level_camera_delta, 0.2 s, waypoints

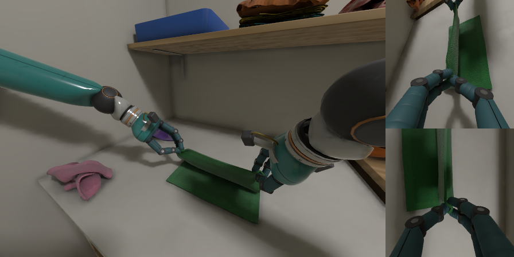R 163 222 236, 2 84 55, 40 -50 76, 0, tips 0 -8 146, 12 4 148, -12 5 148. L -49 224 350, 76 65 3, -40 50 -77, 0, tips 0 6 146, 12 -2 147, -12 -4 147. Base. Head 26 24. Camera 1072, 0 41 91, 100 0 0

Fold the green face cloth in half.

R495510490505500497500t500512494i500489496m500490495 L495510490504500498500t500489495i500508496m500509496
